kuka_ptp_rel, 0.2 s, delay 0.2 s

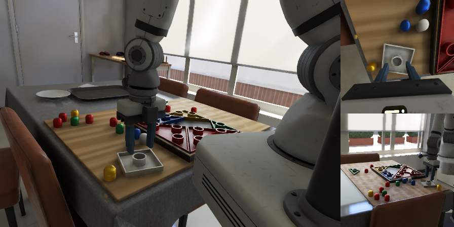R joints -52 30 135 -1 16 32, 285 291 65, 0 0 -100, 36 -93 1, 48. Torso joints 484. Camera -200 398 321, 89 -33 -32, -32 -94 9

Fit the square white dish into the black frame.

PTP_REL {A1 -0.10, A2 1.54, A3 -0.28, A4 -0.05, A5 -1.25, A6 0.15}
